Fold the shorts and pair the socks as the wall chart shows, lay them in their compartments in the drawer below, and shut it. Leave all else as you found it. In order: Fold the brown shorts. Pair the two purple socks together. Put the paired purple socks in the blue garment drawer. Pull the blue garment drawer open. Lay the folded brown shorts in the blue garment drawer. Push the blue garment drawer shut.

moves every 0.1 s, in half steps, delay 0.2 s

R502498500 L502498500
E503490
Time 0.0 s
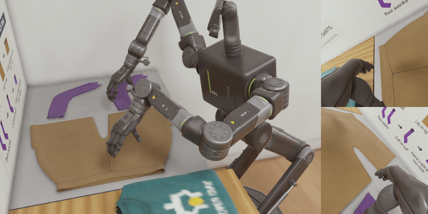C530 R446716652500600500417500444096t515488623i521606624m504606625r487607622l472604602e508617707 L457707540500600500583500556096t515512623i521394624m504394625r487393622l472396602e534679501

E509466
E518433
E526401
E532380
E534374
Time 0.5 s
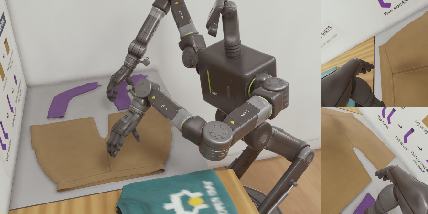C530 R446716652500600500417500444096t515488623i521606624m504606625r487607622l472604602e508617707 L457707540500600500583500556096t515512623i521394624m504394625r487393622l472396602e534679501

E531385
E524411
E514447
hold
hold
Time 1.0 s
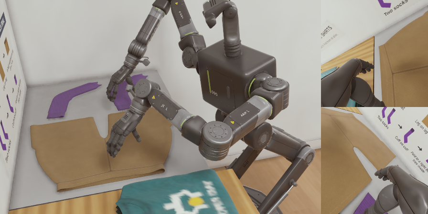C530 R446716652500600500417500444096t515488623i521606624m504606625r487607622l472604602e508617707 L457707540500600500583500556096t515512623i521394624m504394625r487393622l472396602e534679501

hold
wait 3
E500503
E500521
E500551
E500582
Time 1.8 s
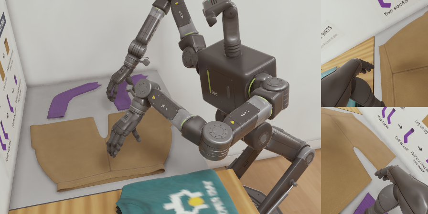C530 R446716652500600500417500444096t515488623i521606624m504606625r487607622l472604602e508617707 L457707540500600500583500556096t515512623i521394624m504394625r487393622l472396602e534679501

E500600
E500599
E500577
hold
hold
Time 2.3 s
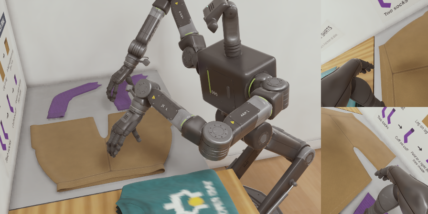C530 R446716652500600500417500444096t515488623i521606624m504606625r487607622l472604602e508617707 L457707540500600500583500556096t515512623i521394624m504394625r487393622l472396602e534679501

hold
hold
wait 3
E494499
E473498
E441496
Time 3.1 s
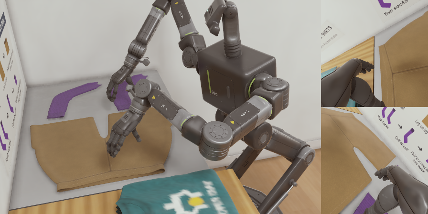C530 R446716652500600500417500444096t515488623i521606624m504606625r487607622l472604602e508617707 L457707540500600500583500556096t515512623i521394624m504394625r487393622l472396602e534679501

E407495
E382493
E371492
E377493
E399494
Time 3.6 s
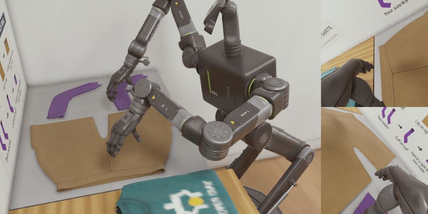C530 R446716652500600500417500444096t515488623i521606624m504606625r487607622l472604602e508617707 L457707540500600500583500556096t515512623i521394624m504394625r487393622l472396602e534679501

E433496
hold
hold
hold
hold
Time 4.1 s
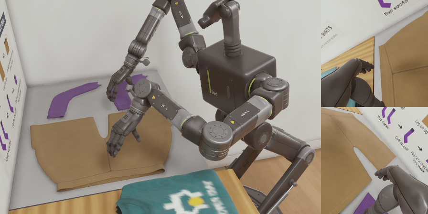C530 R446716652500600500417500444096t515488623i521606624m504606625r487607622l472604602e508617707 L457707540500600500583500556096t515512623i521394624m504394625r487393622l472396602e534679501

hold
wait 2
E507500
E523499
E546498
E572497
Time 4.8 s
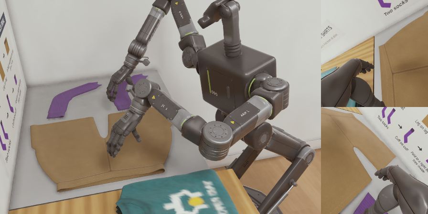C530 R446716652500600500417500444096t515488623i521606624m504606625r487607622l472604602e508617707 L457707540500600500583500556096t515512623i521394624m504394625r487393622l472396602e534679501

E598496
E621495
E642494
E657493
E669493
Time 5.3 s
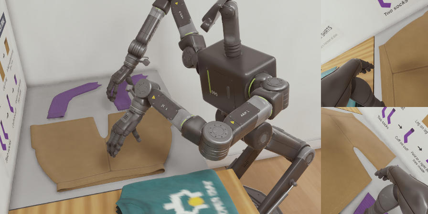C530 R446716652500600500417500444096t515488623i521606624m504606625r487607622l472604602e508617707 L457707540500600500583500556096t515512623i521394624m504394625r487393622l472396602e534679501

E676493
E678493
E675493
E666493
E654493
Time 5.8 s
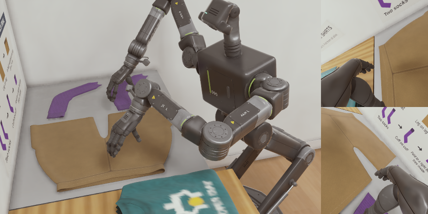C530 R446716652500600500417500444096t515488623i521606624m504606625r487607622l472604602e508617707 L457707540500600500583500556096t515512623i521394624m504394625r487393622l472396602e534679501

E637494
E616495
E592496
E566497
E539498
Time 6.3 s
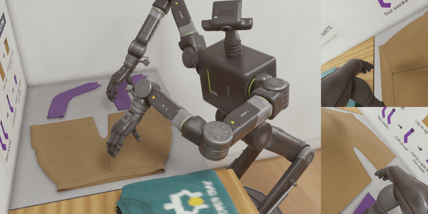C530 R446716652500600500417500444096t515488623i521606624m504606625r487607622l472604602e508617707 L457707540500600500583500556096t515512623i521394624m504394625r487393622l472396602e534679501

hold
hold
hold
hold
hold
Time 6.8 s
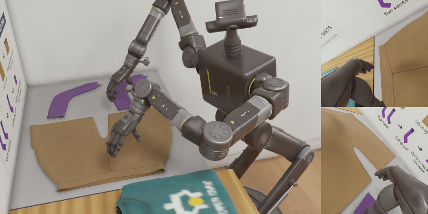C530 R446716652500600500417500444096t515488623i521606624m504606625r487607622l472604602e508617707 L457707540500600500583500556096t515512623i521394624m504394625r487393622l472396602e534679501

hold
E498501
E484504
E458511
E425519
E394526
E369532
E355536
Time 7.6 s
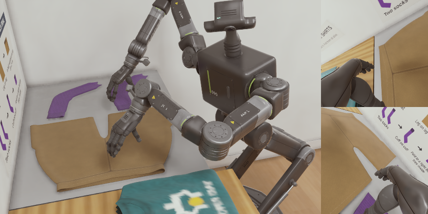C530 R446716652500600500417500444096t515488623i521606624m504606625r487607622l472604602e508617707 L457707540500600500583500556096t515512623i521394624m504394625r487393622l472396602e534679501

E351537
E360535
E381530
E411523
E448513
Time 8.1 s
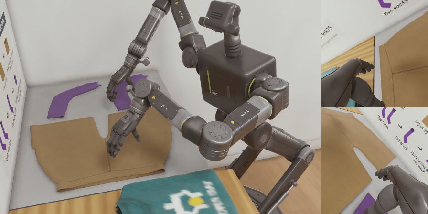C530 R446716652500600500417500444096t515488623i521606624m504606625r487607622l472604602e508617707 L457707540500600500583500556096t515512623i521394624m504394625r487393622l472396602e534679501

hold
hold
hold
hold
hold
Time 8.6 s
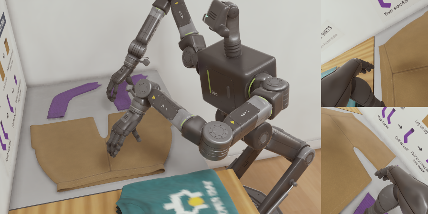C530 R446716652500600500417500444096t515488623i521606624m504606625r487607622l472604602e508617707 L457707540500600500583500556096t515512623i521394624m504394625r487393622l472396602e534679501

hold
B500499499
B504494489
B509485472
B513477457
B514475454
B512479462
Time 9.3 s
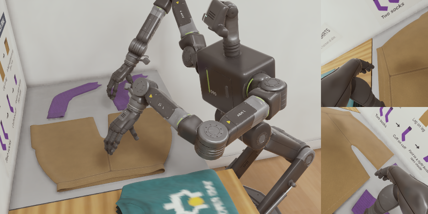C530 R445715660500600500414500449096t515488623i521606624m504606625r487607622l472604602e509617714 L450707548500600500586500552096t515512623i521394624m504394625r487393622l472396602e520679507

B507489479
hold
hold
hold
hold
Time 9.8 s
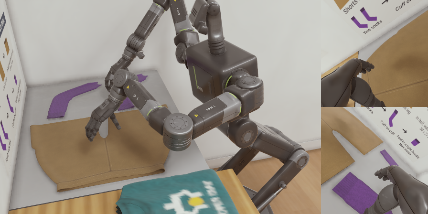C530 R441716676500600500410500457096t515488623i521606624m504606625r487607622l472604602e512616722 L436707564500600500590500544096t515512623i521394624m504394625r487393622l472396602e507679513

hold
hold
hold
hold
R502498498
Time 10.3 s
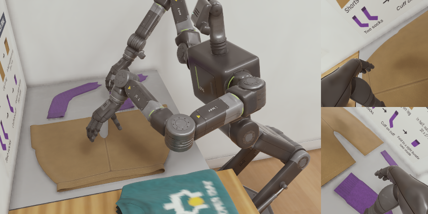C530 R441716676500600500410500457096t515488623i521606624m504606625r487607622l472604602e511617721 L436707564500600500590500544096t515512623i521394624m504394625r487393622l472396602e507679514

R498498502 L502498500
R489498506500502502500
R478496509499504506500e499524520
R470494511497506508500e499536530
R461494516497506508500e497544534
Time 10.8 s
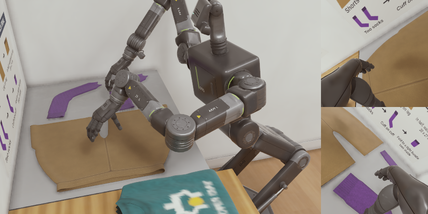C530 R440716676500600500410500457096t515488623i521606624m504606625r487607622l472604602e510617722 L437707564500600500590500544096t515512623i521394624m504394625r487393622l472396602e507679514

R452494519497508508500e492552535
R442496521496510510500e488562539
R434496522496510512500e483570540
R430498521494510509500e478580539
R426502518494512509500e471586532
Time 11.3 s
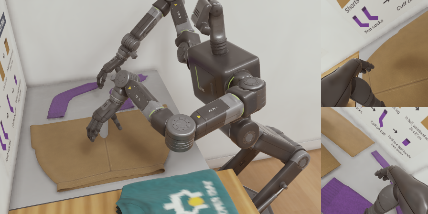C530 R426715681492600497407491464096t515488623i521606624m504606625r487607622l472604602e508633733 L437707564500600500590500544096t515512623i521394624m504394625r487393622l472396602e507679514

R423504514495514507500e462592524
R420506507493514505500e451596514
R417508499493512505500e444596505
R415510488495512503500e433598491
R417510476496510501500e426590480
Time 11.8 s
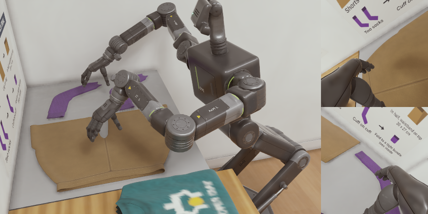C530 R405717685486599492404484476096t515488623i521606624m504606625r487607622l472604602e497658738 L437707564500600500590500544096t515512623i521394624m504394625r487393622l472396602e507679514

R419508463496508499500
R421502449496506497500
R427496438497504495500e415560440
R431488426499504494500e414544429
R438480417501502494500e417530422
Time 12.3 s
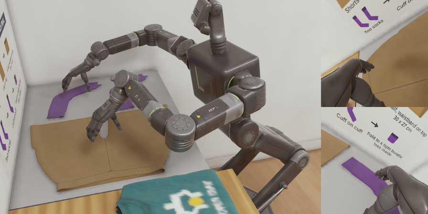C530 R382720676487598488403485483096t515488623i521606624m504606625r487607622l472604602e476679728 L436707564500600500590500544096t515512623i521394624m504394625r487393622l472396602e507679514

R448474410503498494500e422518417
R458466408505498495500e429506414
R466460409507498495500e435496411
R474454411507496495500
R483452414507496495500
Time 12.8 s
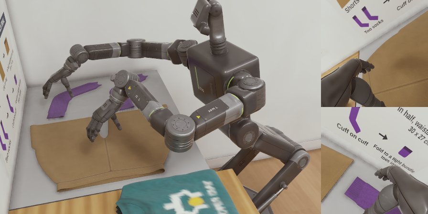C530 R367714653494599490402492483096t515488623i521606624m504606625r487607622l472604602e456682706 L436707564500600500590500544096t515512623i521394624m504394625r487393622l472396602e507679514

R490452423507496495500
R495452430507496497500
R500454437506496499500
R504460448506498499500
R504464460506498499500
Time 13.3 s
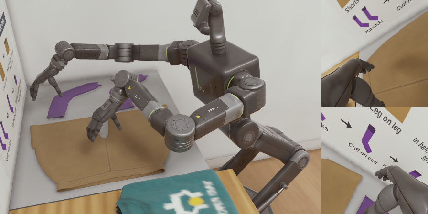C530 R363702633499600496402498479096t515488623i521606624m504606625r487607622l472604602e446677686 L436707564500600500590500544096t515512623i521394624m504394625r487393622l472396602e507679514

R504474472
R505482481502498500500
R503490492502500500500
hold
R504498499
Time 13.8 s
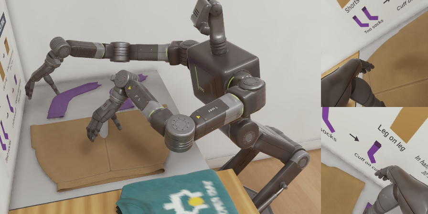C530 R364696625500600500403500477096t515488623i521606624m504606625r487607622l472604602e444673679 L437707564500600500590500544096t515512623i521394624m504394625r487393622l472396602e507679514

R504498499
hold
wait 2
R504494499
R506494499
hold
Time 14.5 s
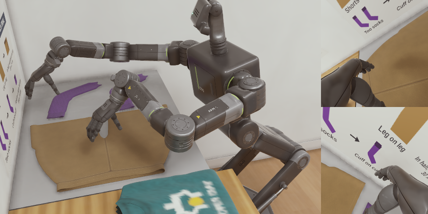C530 R364696625500600500403500478096t515488623i521606624m504606625r487607622l472604602e444673679 L437707564500600500590500544096t515512623i521394624m504394625r487393622l472396602e507679514

hold
R502498498 L500498498m500501500r500501500
R498504498t500503501i500498501m500499500r500498500l500499501 L496502489500502500500t500497501i500502501r500502500l500501501
R496510497t500510503i500495502m500497501r500496500l500497502 L489506480t500490503i500505502m500503501r500504500l500503502
R494516497t500501500i500499500m500499500l500498501 L482510473500504500500t500499500i500501500m500501500
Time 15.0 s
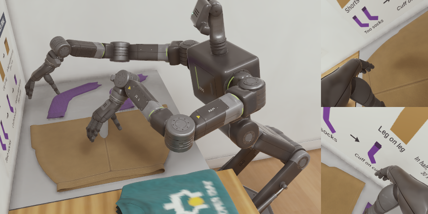C530 R364696625500600500403500478096t515488623i521605624m504606625r487606622l472604602e444673679 L436707563500600500590500543096t515512623i521395624m504394625r488394622l472396602e507679514

R494516497t500513503i500493502m500495500r500496500l500497502 L478510470t500487503i500507502m500506500r500504500l500503502
R492518497t500500499i500501500m500499500r500498500l500499501 L477510466500506502500t500500499i500499500m500501500r500502500l500501500
R490520496t500503500i500500499m500496500r500495500l500497501 L475510466500506502500t500497500i500500499m500504500r500505500l500503502
R490524496m500496500 L474512461500506500500m500504500l500501501
R490524496500500500500t500502500i500498499m500493500r500495500l500496502 L472514459500506500500t500498499i500502499r500505500
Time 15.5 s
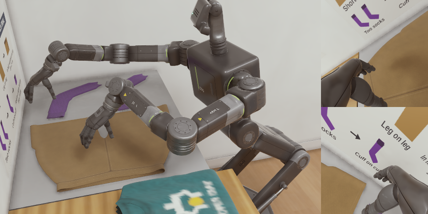C530 R361701624500600500403500478089t515497625i521599626m504602626r488600622l472599605e444675677 L430711555500600500592500539088t515503625i521401626m504398626r488400622l472400604e509681511

R488526496t500503500i500496499m500496500r500495500 L471516457500506502500t500497500i500504499m500504500r500505500l500502501
R488526496i500497498m500496500r500495500l500498501 L469516456500506502500t500497500i500503498m500505500r500505500l500505502
R488526496t500503499i500506498m500496499r500495500l500497501 L467516454502506500500t500496500i500494498r500505500l500505502
R488528496t500505499i500512498m500493499r500495500l500496502 L469514454502506500500t500496500i500488498m500505500r500505500l500505502
R488528496t500503500m500495500r500495500l500497501 L469514456500506502500m500505500r500505500l500503501e498498502
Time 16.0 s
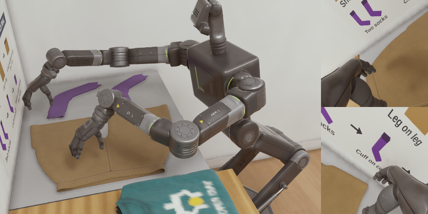C530 R357709623500600500403500478079t515500625i521593626m504594625r488592622l473593608e443678674 L421715544501600500594499534078t515499625i521407626m504406625r488408622l473408608e510683510

R488526496t500505500m500495500r500495500l500494501e497502481 L469514456500508502500t500496500m500505500r500505500l500504500
R489524494t500506500m500495500r500495500l500496500 L471514457500508502500m500505500r500505500l500504500
R488522496t500504500m500495500r500495500 L472514459500506502500t500494500m500505500r500505500l499501499
R490524496t500504500m500495500r500495500l499502499 L472514461500504502500t500497500m500505500r500505500l499498499
R492522497t500504500m500495500r500495500l499500498 L474512463500504502500t500495500m500505500r500505500l499500498
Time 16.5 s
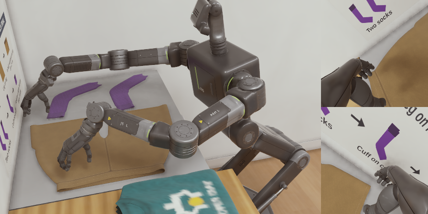C530 R354716622500600500403500478073t515507624i521604625m504587625r488585622l473583611e443679671 L412720533500600500596500528075t515494625i521396625m504413626r488415622l474417611e510683511

R492520497t500504500m500495500r500496500l499498498 L477510466500506502500m500505500r500504500l499502498
R494518497t500504500m500495500r500496500l500496498 L478510470t500494500m500505500r500504500l499493498
R494514497t500504500m500495500r500497500l500499499 L482508473500504500500t500497500m500505500r500503500
R496512497t500504500l500499500 L485506477t500497500
R500506498t500503500 L492502487500502502500t500497500
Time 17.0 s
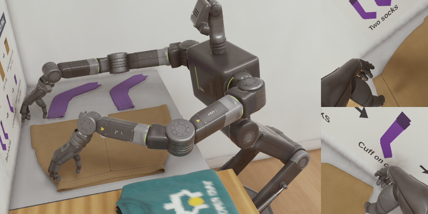C530 R350723621500600500403500478063t515513624i521604625m504578625r488578622l473580609e443681665 L405724524501600500597499523063t515487625i521396625m504421626r488422622l472411609e506683516

Rt500504500i500494502r500506500l500506500
Rt501518497i500486503m500495499l500506500 Lt500497499i500505501m500502499r500494500l500501500
Rt500501500i500494500m500500501r500499500l500498500 L504496499t501485498i500512503m500505499
Ri500493499m500501501l500495500 Lt499500500i500503500m499500500r500501500l500502500
Ri500496498l500495500 Lt499502500i500505499m500499500l500506500
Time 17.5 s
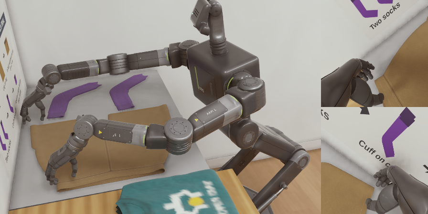C530 R350724621500600500403500478043t516526623i521593627m504574625r488582622l473584609e443681665 L403724522500600500597500522052t516481624i521401626m504425625r488418622l472411609e506683517

Ri500491499 L504496501i500507499
Ri500489500 L506494499i500510499m500499500l500505500
Ri500488500 Li500512500l500505500
Rt501516497i500494500m500496499 Li500512500
Rt500499500i500499500m500500499 Lt501491499i500504500m500502500
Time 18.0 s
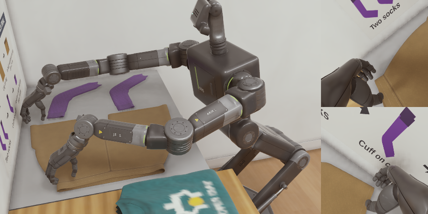C530 R350724621500600500403500478046t515517624i521581625m504576626r488578622l473579609e443681665 L404724522500600500597500522049t515483624i521414625m504424625r488423622l472419609e506683516

Rt500501500i500498500m500500499 Lt502474494i500510499m500507498
Rt499492501m500502500 Lt500502500i500503500m500499500 E501493
Lt500495499i500509499m500501500 E505472
Lt501488497i500514498m500503500 E509448
Lt503471490i500519496m500509498 E511436
